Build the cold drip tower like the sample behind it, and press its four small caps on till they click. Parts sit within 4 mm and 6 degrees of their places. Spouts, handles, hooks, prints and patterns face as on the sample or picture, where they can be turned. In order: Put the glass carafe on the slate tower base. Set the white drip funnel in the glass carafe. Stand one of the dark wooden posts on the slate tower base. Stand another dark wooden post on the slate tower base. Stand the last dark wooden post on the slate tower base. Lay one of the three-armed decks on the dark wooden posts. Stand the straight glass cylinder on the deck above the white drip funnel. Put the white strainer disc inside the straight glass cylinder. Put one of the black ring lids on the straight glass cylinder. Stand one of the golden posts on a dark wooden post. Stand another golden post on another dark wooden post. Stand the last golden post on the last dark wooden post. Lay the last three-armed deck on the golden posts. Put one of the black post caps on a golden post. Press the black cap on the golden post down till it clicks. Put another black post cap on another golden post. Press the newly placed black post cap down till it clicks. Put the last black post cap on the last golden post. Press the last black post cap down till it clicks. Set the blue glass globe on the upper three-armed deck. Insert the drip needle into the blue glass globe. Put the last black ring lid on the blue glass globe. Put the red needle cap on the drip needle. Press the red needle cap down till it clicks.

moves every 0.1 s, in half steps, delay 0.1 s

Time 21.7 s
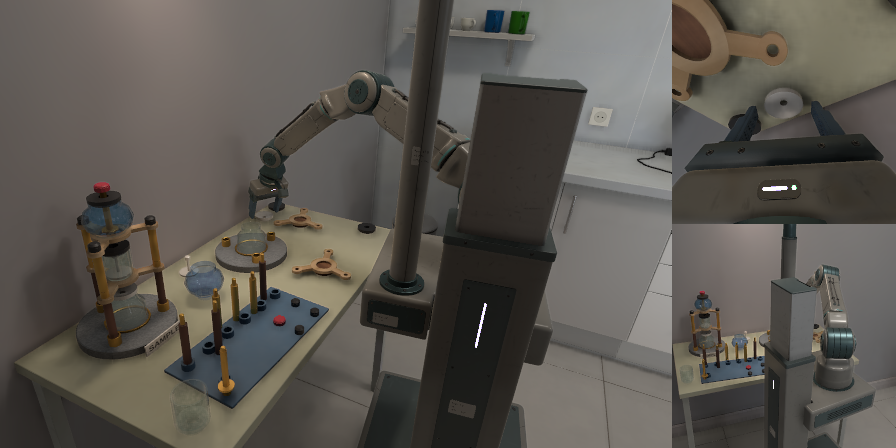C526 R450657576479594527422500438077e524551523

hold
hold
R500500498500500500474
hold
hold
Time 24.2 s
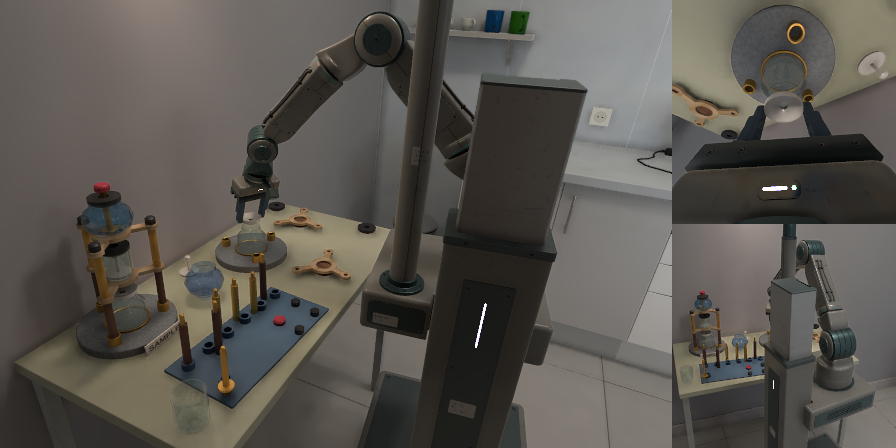C526 R451634518478594527422500438054e526519486

hold
hold
hold
hold
hold
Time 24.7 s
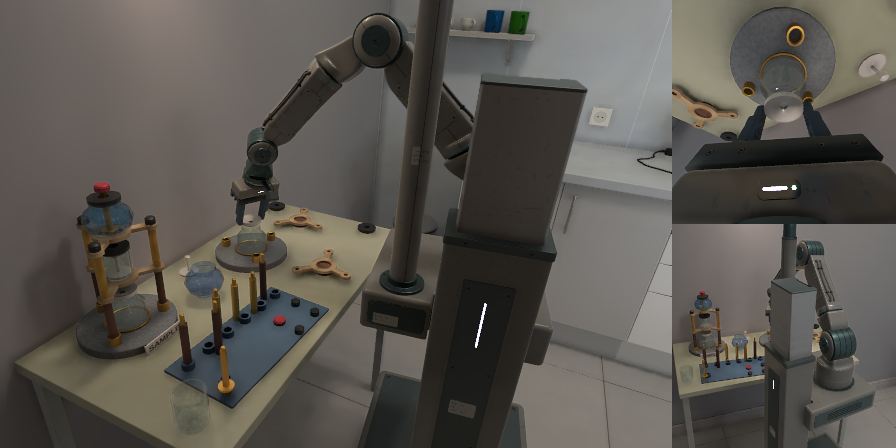C526 R451634518478594527422500438054e526519486

R500500500
R500504500
R500506498
R500508498
R500510500
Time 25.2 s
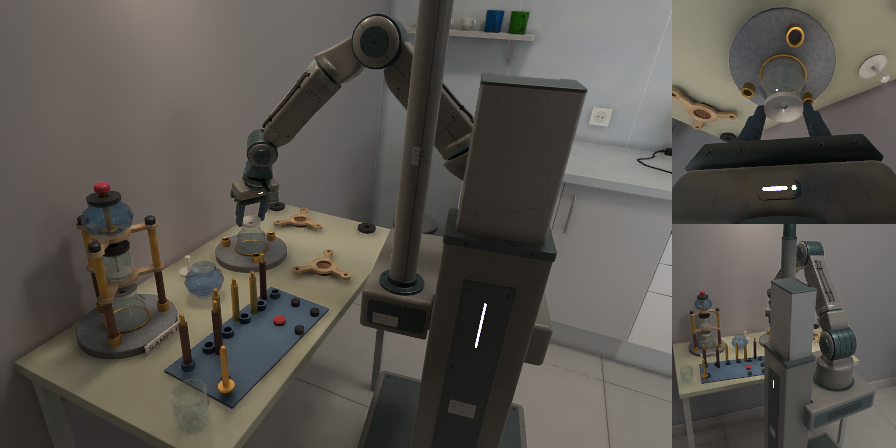C526 R450636518478594527422500438054e525520486

R500512502
R500508500
R500504500
hold
hold
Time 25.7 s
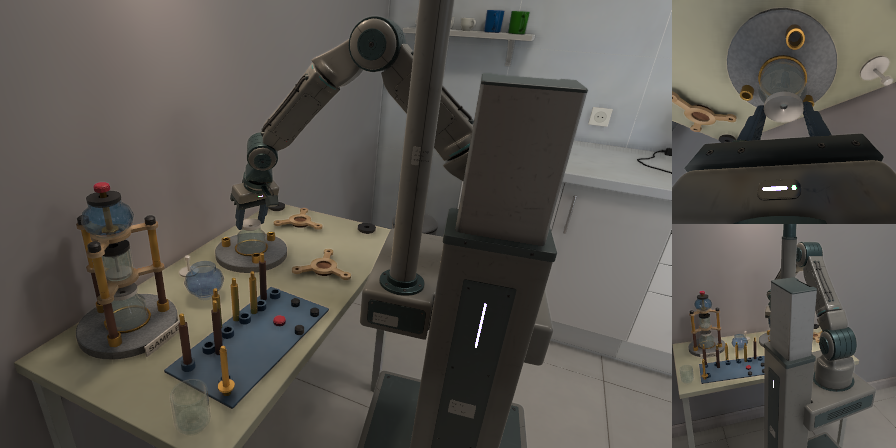C526 R450637518478594527422500438054e524521486

R500502500500500500516
hold
hold
hold
hold
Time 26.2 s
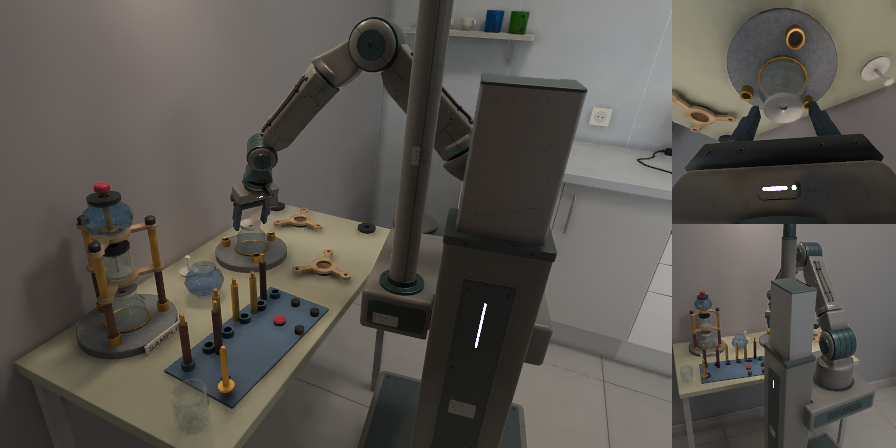C526 R450638518478594527422500438070e524521486

hold
R500488500
R502474496
R507460482
R512454463498502498468
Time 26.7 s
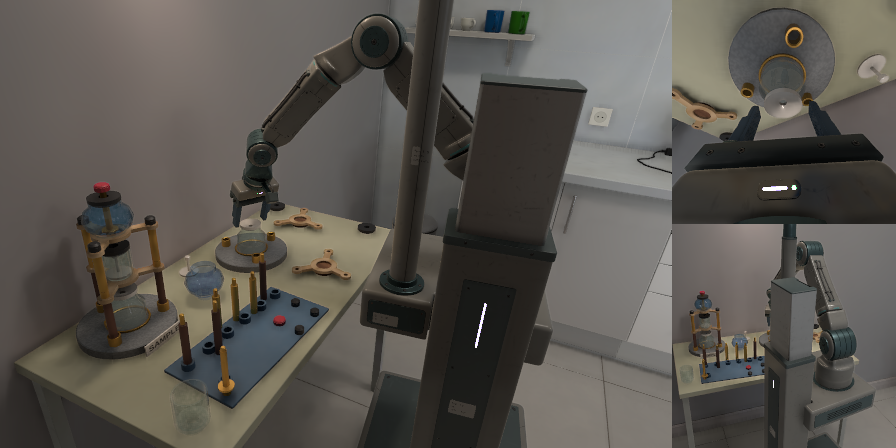C526 R451633516478594527422500438070e527518485

R519454435492502494500
R529458413487504489500
R535464404483504487500
R535470400483504487500
R535478400483504487500
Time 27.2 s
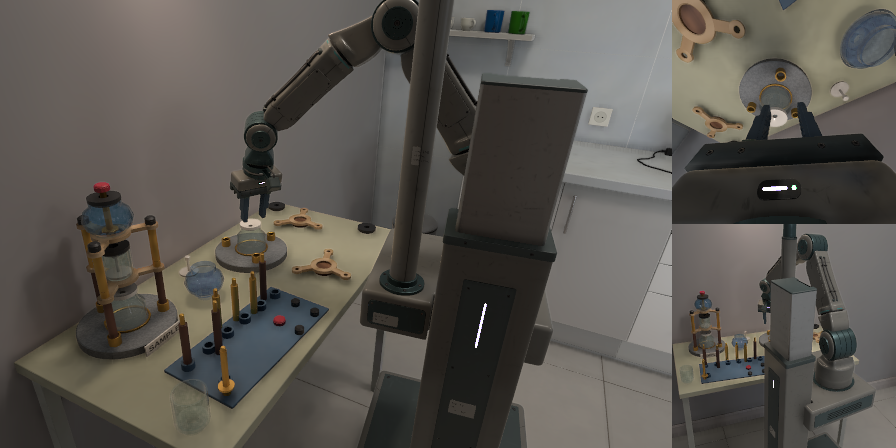C526 R458622494487598517420500440038e534510480

R535482398483506487500
R535486398483506487500
R535492400485504487500
R526504417487504489500
R517516439490502493500
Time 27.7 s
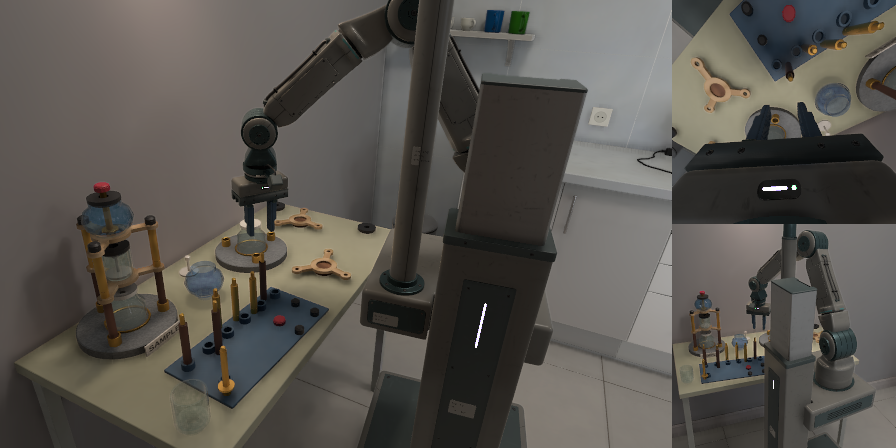C526 R467620468498600503417500444038e537508475

R510520466
R503518486
R500510498
hold
hold
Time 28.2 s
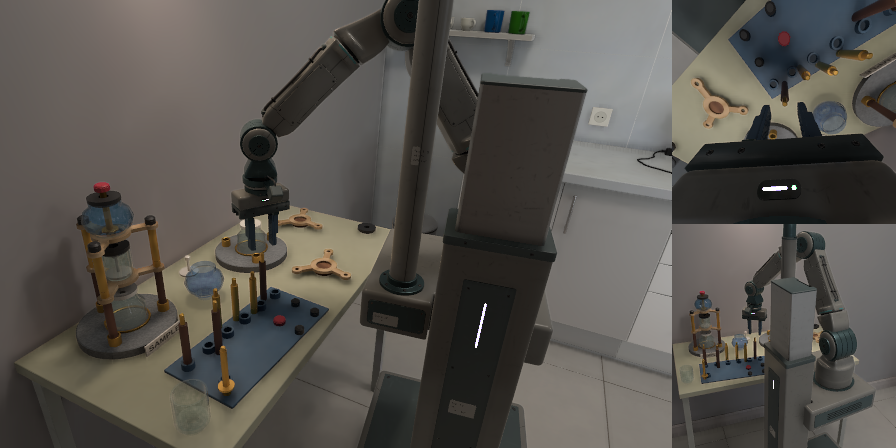C526 R468624464500600501417500444038e535509474

hold
hold
R498512500
R498526500
R498544500
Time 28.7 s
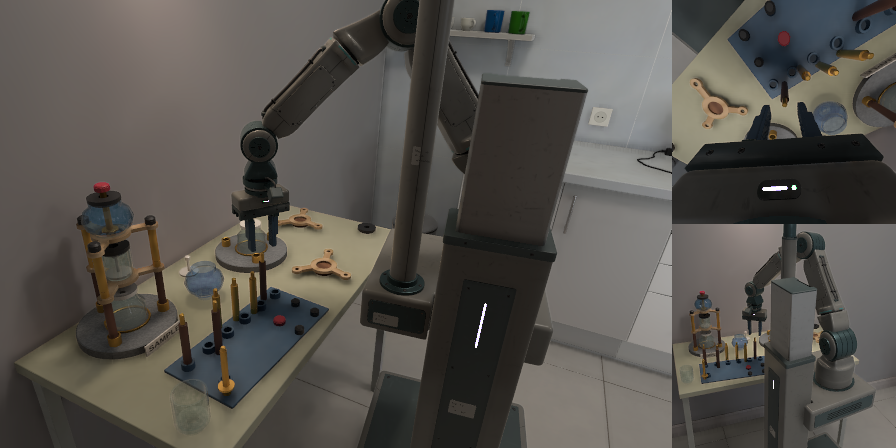C526 R467626464499600501417500444038e534510474

R500554500
R500558500
R500552500
R500538500
R500522500
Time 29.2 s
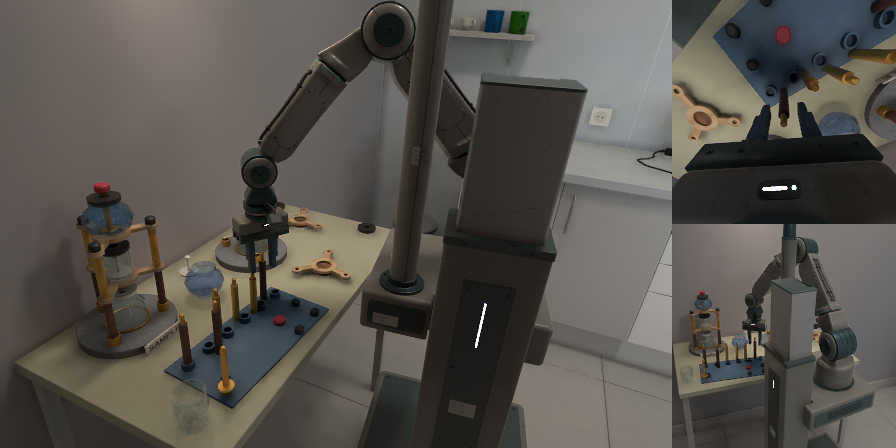C526 R467640464500600501417500444038e526516474

hold
hold
R500500500500502500462
hold
hold
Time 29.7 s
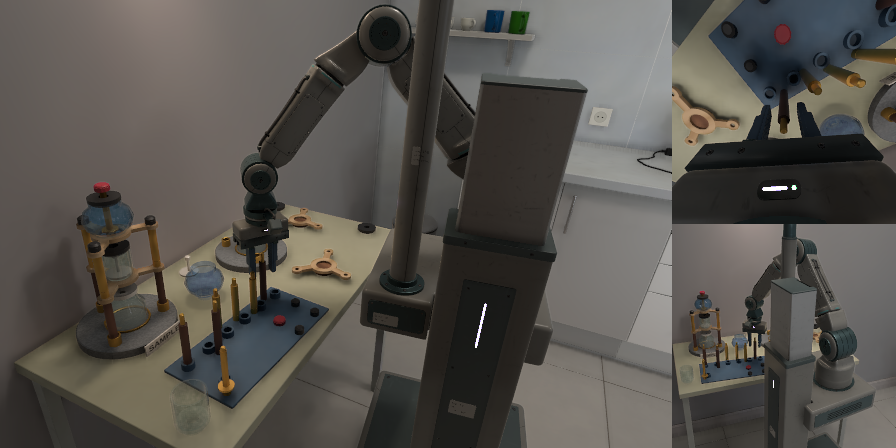C526 R467641464500600501417500445014e525516474

R502498500
hold
hold
hold
R500488500
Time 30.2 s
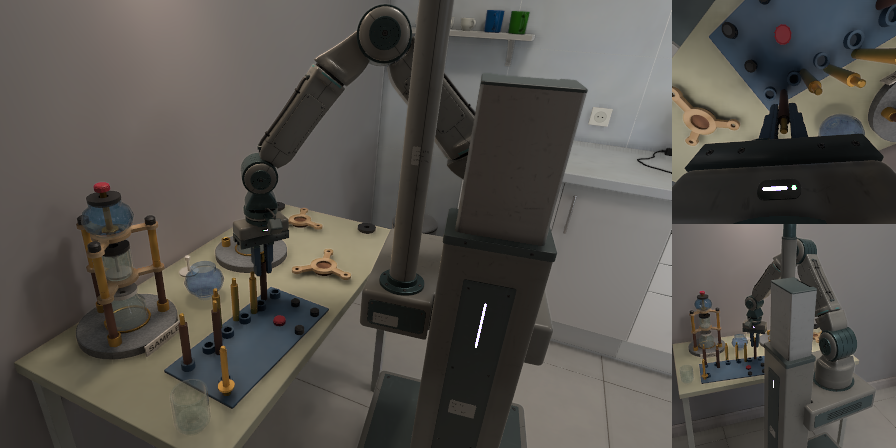C526 R467641464500600501417500445014e525516474

R500474500
R502460502
R507452510
R514450537
R523456565
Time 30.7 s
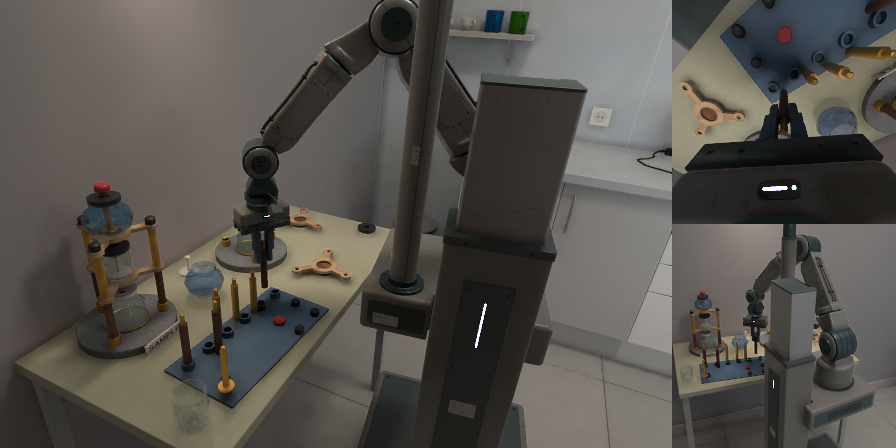C526 R469630467499600501417500445014e532511476

R524466587
R521478597
R517486601
R511492603500498500500
R507496602
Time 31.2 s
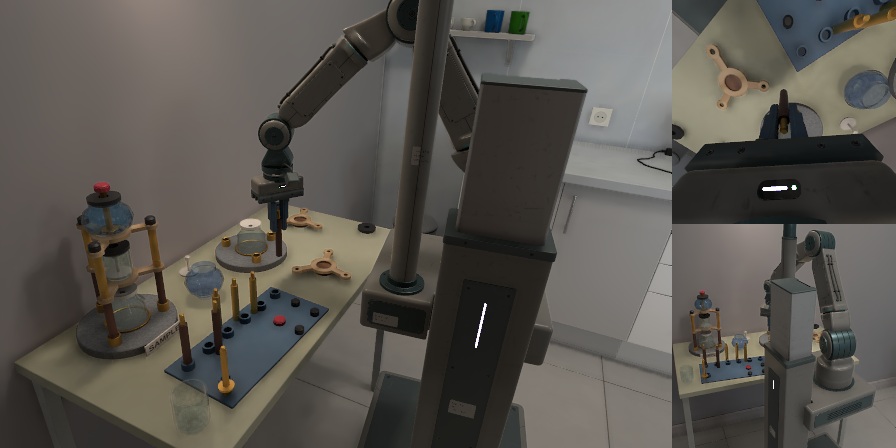C526 R474625493499600501417500444014e540508486

R501498604500500500500
R493502604
R485506601
R471510597
R461514590
